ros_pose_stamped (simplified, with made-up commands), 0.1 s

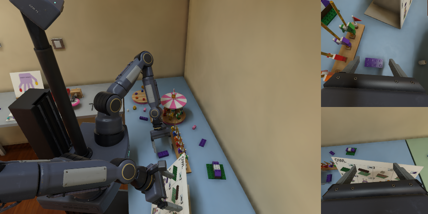R 413 -216 338, 68 18 -71, 25 -97 0, 110. L 342 207 58, 23 -53 -82, -92 -40 1, 88. Base. Camera 405 -586 987, -8 79 -61, 100 9 -1
right_pose: {position: {x: 0.4129, y: -0.2158, z: 0.3382}, orientation: {x: -0.916, y: -0.118, z: -0.380, w: 0.049}}
right_gripper: {position: 0.1100}
left_pose: {position: {x: 0.3416, y: 0.2068, z: 0.0585}, orientation: {x: 0.799, y: -0.520, z: 0.251, w: 0.167}}
left_gripper: {position: 0.0875}
base: {forward: 0.0000, left: 0.0000, turn_left: 0.000}

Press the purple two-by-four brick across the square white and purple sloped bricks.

right_pose: {position: {x: 0.4128, y: -0.2157, z: 0.3383}, orientation: {x: -0.916, y: -0.118, z: -0.380, w: 0.049}}
left_pose: {position: {x: 0.3427, y: 0.2060, z: 0.0469}, orientation: {x: 0.799, y: -0.520, z: 0.251, w: 0.167}}
